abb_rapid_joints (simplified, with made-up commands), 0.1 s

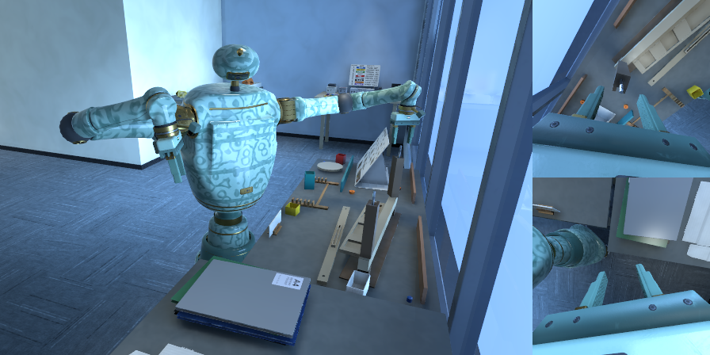R joints 44 93 -13 135 149 -116 28, 320 -340 381, 10 16 -98, 84 -55 0, 51. L joints 110 85 -86 71 135 -135 7, 381 652 359, -2 1 -100, -48 -88 0, 59. Torso joints 318. Base. Camera 1264 -718 744, -76 55 -35, 59 81 2
T_ROB_R: MoveAbsJ [44.5,92.5,-12.9,134.8,149.3,-115.6,28.1], v10, fine, tool0;
T_ROB_R: g_MoveTo 51.5;
T_ROB_L: MoveAbsJ [110.0,85.0,-85.9,70.6,135.3,-135.3,7.0], v10, fine, tool0;
T_ROB_L: g_MoveTo 59.3;
Set_torso [318.5];
Set_base [0.0,0.0,0.0];

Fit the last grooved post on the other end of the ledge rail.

T_ROB_R: MoveAbsJ [44.5,92.5,-12.9,134.8,149.3,-115.7,28.2], v10, fine, tool0;
T_ROB_L: MoveAbsJ [109.6,85.1,-85.9,70.7,134.9,-134.5,6.5], v20, fine, tool0;
